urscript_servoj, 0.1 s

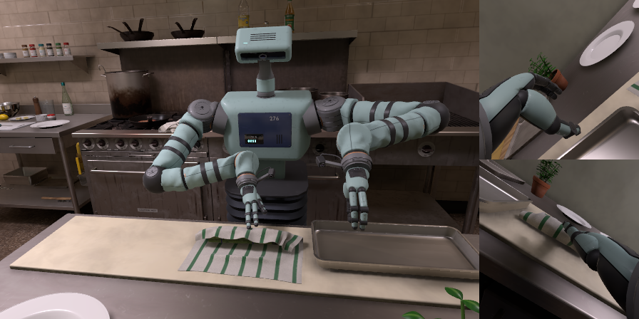R joints 58 32 -71 132 44 -119 141, 404 8 17, 26 29 -92, 96 -5 26, 24, tips 47 88 62, 22 119 84, 4 130 84. L joints 79 75 -68 117 59 -72 96, 580 228 139, 34 -1 -94, -94 1 -34, 60, tips 13 -3 105, 18 -76 105, 3 -76 106. Torso joints 243. Base. Camera 1187 98 477, -93 -17 -32, -16 99 -4
servoj([1.0103, 0.5635, -1.2339, 2.2981, 0.7695, -2.0734, 2.4552]) # right
rq_move(178) # right
set_thumb([0.047, 0.088, 0.062]) # right
set_index([0.022, 0.119, 0.084]) # right
set_middle([0.004, 0.130, 0.084]) # right
servoj([1.3735, 1.3045, -1.1833, 2.0364, 1.0224, -1.2611, 1.6714]) # left
rq_move(66) # left
set_thumb([0.013, -0.003, 0.105]) # left
set_index([0.018, -0.076, 0.105]) # left
set_middle([0.003, -0.076, 0.106]) # left
set_torso([0.243])
set_base([0.000, 0.000, 0.0000])

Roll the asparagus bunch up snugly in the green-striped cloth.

servoj([1.0024, 0.5426, -1.1950, 2.3356, 0.8349, -2.1610, 2.4735]) # right
rq_move(180) # right
set_index([0.022, 0.120, 0.081]) # right
set_middle([0.004, 0.127, 0.088]) # right
servoj([1.3743, 1.3041, -1.1831, 2.0349, 1.0236, -1.2607, 1.6700]) # left
rq_move(68) # left
set_index([0.017, -0.075, 0.106]) # left
set_middle([0.003, -0.075, 0.106]) # left
set_base([0.000, 0.000, 0.0001])
